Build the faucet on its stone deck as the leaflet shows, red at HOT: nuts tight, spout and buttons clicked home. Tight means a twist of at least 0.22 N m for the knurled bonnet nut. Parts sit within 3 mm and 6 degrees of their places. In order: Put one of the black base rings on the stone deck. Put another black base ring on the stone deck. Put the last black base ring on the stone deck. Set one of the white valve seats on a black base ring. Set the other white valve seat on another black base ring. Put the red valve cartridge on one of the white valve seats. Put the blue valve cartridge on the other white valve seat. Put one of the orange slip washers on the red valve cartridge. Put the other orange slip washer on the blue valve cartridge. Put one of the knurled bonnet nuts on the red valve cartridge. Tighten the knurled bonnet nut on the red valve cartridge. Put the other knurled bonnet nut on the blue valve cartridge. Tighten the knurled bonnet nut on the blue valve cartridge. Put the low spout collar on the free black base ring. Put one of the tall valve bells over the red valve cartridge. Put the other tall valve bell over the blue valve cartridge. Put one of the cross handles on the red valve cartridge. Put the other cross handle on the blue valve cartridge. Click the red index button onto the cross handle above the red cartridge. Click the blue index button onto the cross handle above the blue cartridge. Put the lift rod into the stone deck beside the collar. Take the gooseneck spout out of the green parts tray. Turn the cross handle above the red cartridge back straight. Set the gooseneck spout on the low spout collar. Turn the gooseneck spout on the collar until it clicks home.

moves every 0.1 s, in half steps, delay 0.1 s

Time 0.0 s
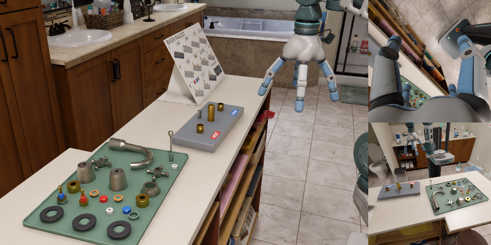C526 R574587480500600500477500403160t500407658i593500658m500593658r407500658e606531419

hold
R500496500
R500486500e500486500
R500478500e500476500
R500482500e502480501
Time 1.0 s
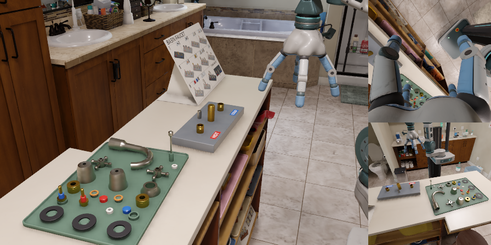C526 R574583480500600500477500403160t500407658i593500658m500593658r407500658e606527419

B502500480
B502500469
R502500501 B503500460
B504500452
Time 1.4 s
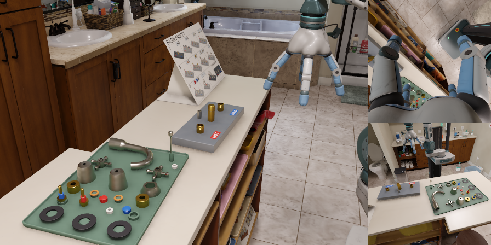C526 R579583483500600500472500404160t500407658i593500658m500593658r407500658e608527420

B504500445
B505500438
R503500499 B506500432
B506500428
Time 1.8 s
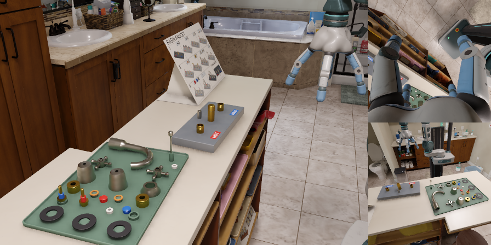C526 R597583488500600500457500410160t500407658i593500658m500593658r407500658e614527421

B506500424
B506499422
B506499421
B506499422
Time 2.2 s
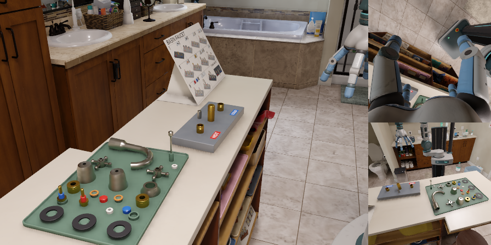C526 R622583491500600500437500422160t500407658i593500658m500593658r407500658e623527422

B506499424
B506499427
B506500432
B505500438
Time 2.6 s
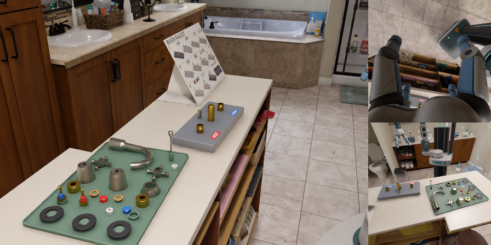C526 R647583488500600500421500439160t500407658i593500658m500593658r407500658e633527420

B504500445
B504500453
B503500461
B502500470
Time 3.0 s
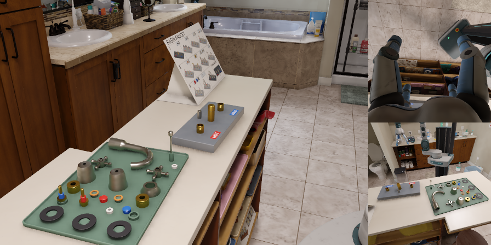C526 R665583481500600500411500454160t500407658i593500658m500593658r407500658e639527417

R498498499 B502500480
B501500491
R496500503 B501500501
B504500512
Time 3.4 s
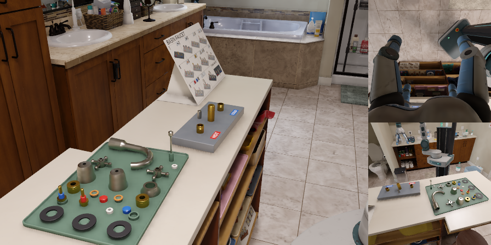C526 R672583478500600500408500460160t500407658i593500658m500593658r407500658e641527416

B509500524
B513500535
R496498503 B517501544
B521501553
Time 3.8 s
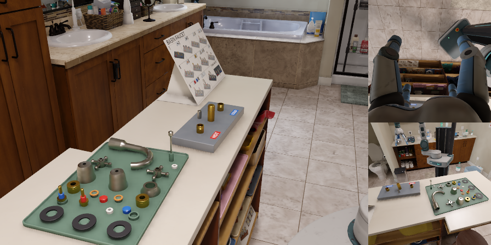C526 R663583485500600500411500454160t500407658i593500658m500593658r407500658e637527421

B523501560
B526501566
B528502572
B529502576
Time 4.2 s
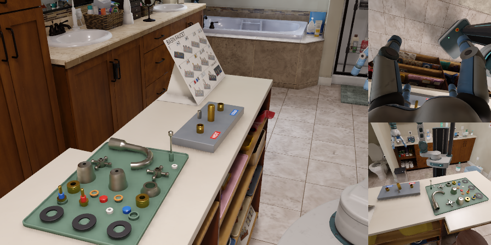C526 R638583502500600500421500439160t500407658i593500658m500593658r407500658e624527434

R497500501 B530502577
B530502576
B529502575
B528502572
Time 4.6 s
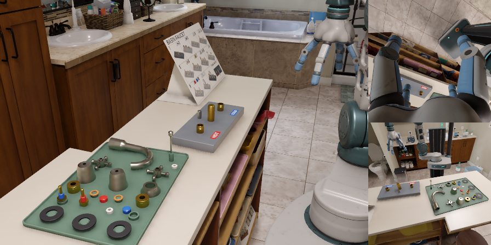C526 R601583517500600500437500422160t500407658i593500658m500593658r407500658e604527448

B527502567
B524502560
B521501552
B518501543
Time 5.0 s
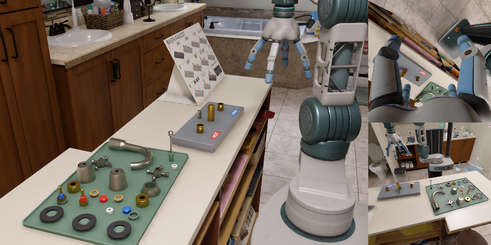C526 R566583522500600500455500411160t500407658i593500658m500593658r407500658e583527455

R503500499 B514501534
B509501524
B505500513
R504500500
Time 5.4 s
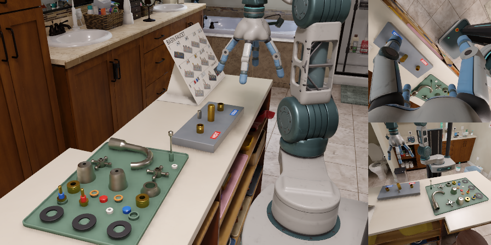C526 R547583522500600500465500406160t500407658i593500658m500593658r407500658e572527457

hold
hold
hold
hold
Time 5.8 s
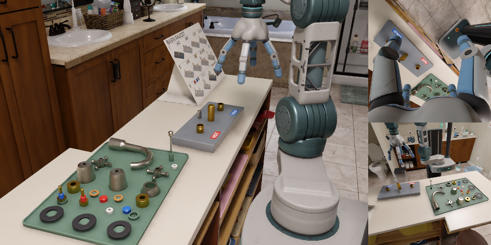C526 R547583522500600500466500406160t500407658i593500658m500593658r407500658e571527457

R490502497t500511500i490500500m500490500r510500500e505500487
R483506489t500512500i488500500m500488500r512500500e508500477
R483506482t500511500i489500500m500489500r511500500
R471506473t500510499i490500499m500490499r510500499
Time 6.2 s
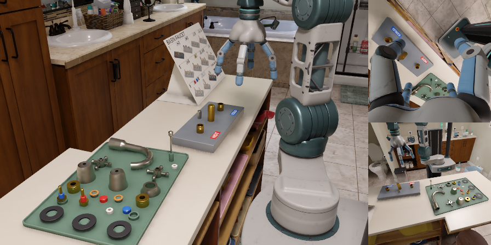C526 R544585520500600500466500406148t500417658i584500658m500584658r416500658e572527455

R449518459t500511500i489500500m500489500r511500500
R429528442t500511500i489500500m500489500r511500500
R421532431t500512500i489500500m500489500r511500500
R423534427t500511500i489500500m500489500r511500500
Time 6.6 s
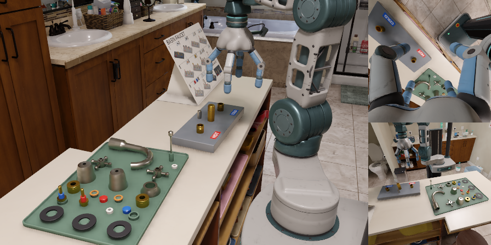C526 R533589511500600500466500406123t500430658i572500658m500572658r428500658e572527450

R424534426t500511500i489500500m500489500r511500500
R424532421500502500500t500512500i489500500m500489500r511500500
R428532419500506500500t500512500i489500500m500489500r511500500
R431534416499512502500t500512500i489500500m500489500r511500500
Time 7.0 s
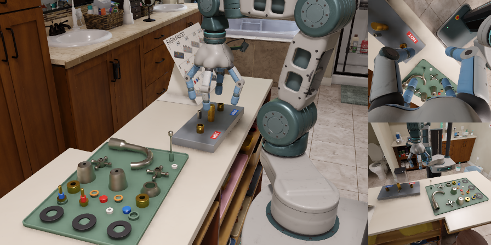C526 R517596494500600501465501406097t500444658i560500658m500560658r440500658e571528446

R432534414497516501500t500512500i488500500m500488500r512500500
R435534413497520501500t500507500i488500500m500488500r512500500
R435534413499520502500t500506500i489500500m500489500r511500500
R439534411499522502500i494500500m500494500r506500500
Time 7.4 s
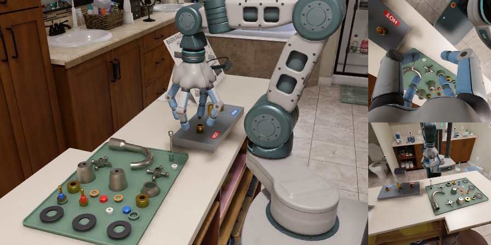C526 R503604475501600501453501412071t500456658i547500658m500546658r453500658e568530445

R440534409497524501500t500503499i496500499m500496499r504500499
R439534411497526501500t500509498i488500497m500488497r512500497
R439532411499528502500t500501500i498500500m500498500r502500500
R440534409499528502500
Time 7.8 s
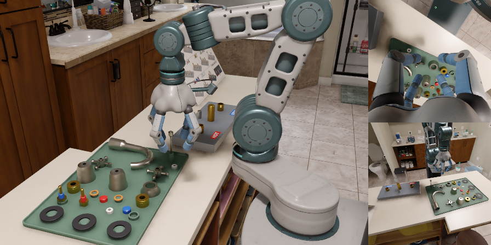C526 R490611456500600501438501422056t500463657i538500657m500538657r462500657e561530445

R440534407497526501500t500496501
R440534409497526501500
R439534411499524502500
R439534411499522502500
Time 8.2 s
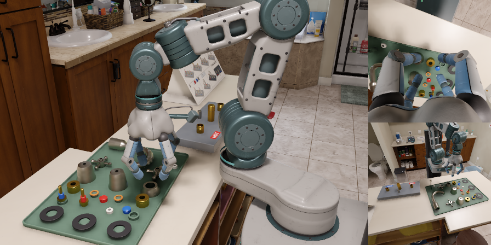C526 R477619436500600501423501436061t500460657i540500658m500540658r460500658e547529442

R439532414499522502500
R442532422497518501500
R449532434497514501500
R462530453499512502500
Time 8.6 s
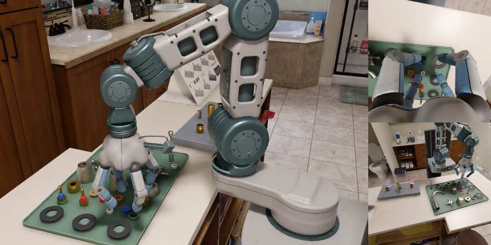C526 R465626418501600500415501447061t500460657i540500658m500540658r460500658e529527435

R477528472499508502500
R487522486
R493512496
hold
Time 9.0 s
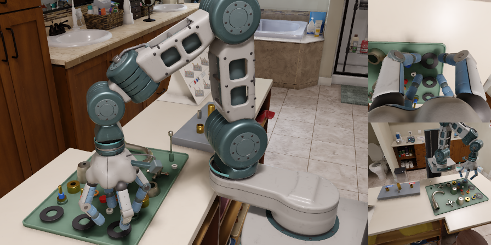C526 R461631413501600500413501452061t500460657i540500658m500540658r460500658e520528430

hold
hold
hold
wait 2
R500510500
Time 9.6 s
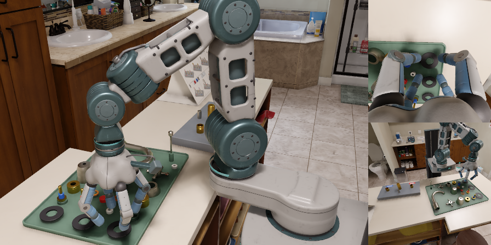C526 R461631413500600500413500451061t500460657i540500658m500540658r460500658e519528429

R500522500
R502530501
R499532502
R499526502
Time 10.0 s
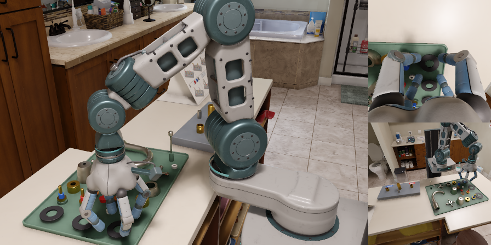C526 R461636413500600500413500451061t500460657i540500658m500540658r460500658e517528429

R500518500
R502510501
hold
R500500500
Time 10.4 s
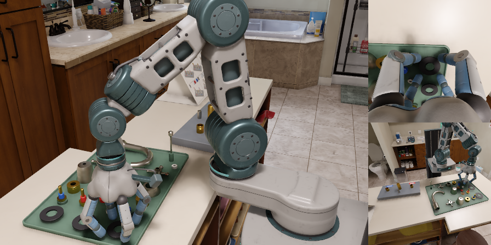C526 R461640413500600500413500451061t500460657i540500658m500540658r460500658e514528428

hold
Rt500506500i493500500m500493500r507500500
Rt500512500i487500500m500487500r513500500
Rt500512500i487500500m500487500r513500500
Rt500512500i488500500m500488500r512500500
Rt500501499i497500498m500497498r503500498
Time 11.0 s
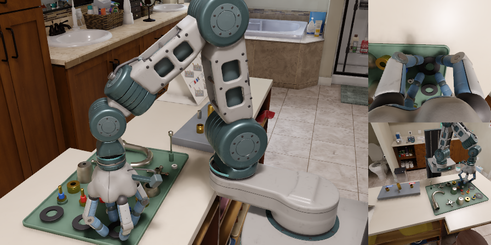C526 R461640413500600500413500451044t500469658i532500658m500531658r468500658e514528428

Rt500507498i489500496m500489496r512500496
Rt500507497i488500495m500488495r512500495
Rt500508498i488500496m500488496r512500496
Rt500509497i487500495m500487495r513500495
Ri486500495r514500495
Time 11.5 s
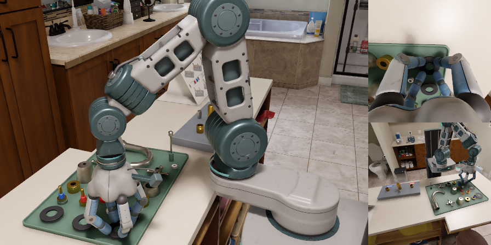C526 R461639413500600500413500451034t500473657i526500657m500526657r474500657e514528428

hold
R500500500
R501486503
R504468509500502500500
R515450531
R524442553500504500500e563494540
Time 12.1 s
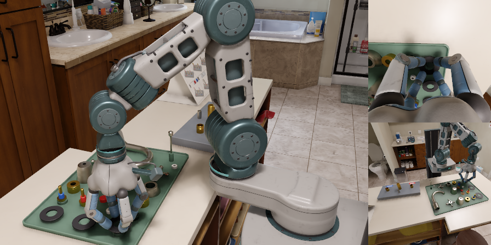C526 R461635414500600500412500452033t500473657i526500658m500526657r474500658e517528429

R534448577500504500500
R542458592500504500500
R545466599501506498500
R549472600501506498500
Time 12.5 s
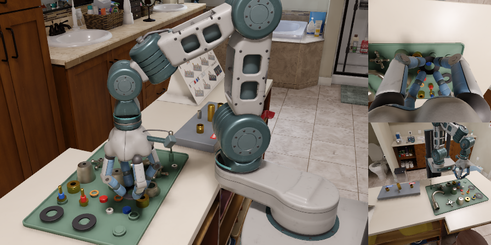C526 R469624431499600500411499455033t500473657i526500658m500526657r474500658e532527438

R548476602501506498500
R546476601501506498500
R546476601501506498500
R546476601501506498500
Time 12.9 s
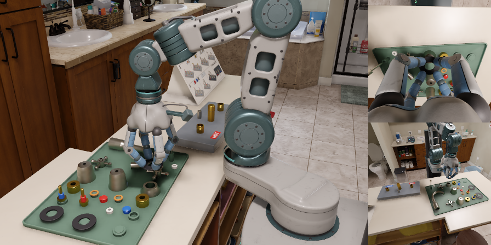C526 R479618453500600500409500459033t500473657i526500658m500526657r474500658e544528443

R546476601500508500500
R546476601500508500500
R547476600501506498500
R547476600503506499500
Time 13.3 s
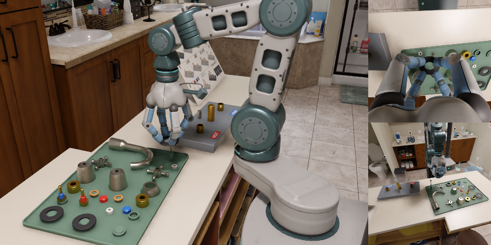C526 R488613475500600499407499463033t500473657i526500658m500526657r474500658e551528446

R546476601503508499500
R546478601500508500500
R544478600500508500500
R547476600503506499500
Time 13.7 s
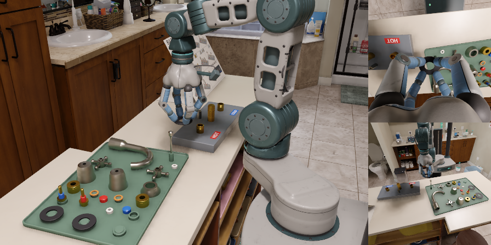C526 R498608497500600499405499468033t500473657i526500658m500526657r474500658e552527451

R547474600503506499500
R546476601502506501500
R545478603500506500500
R546478601501506498500
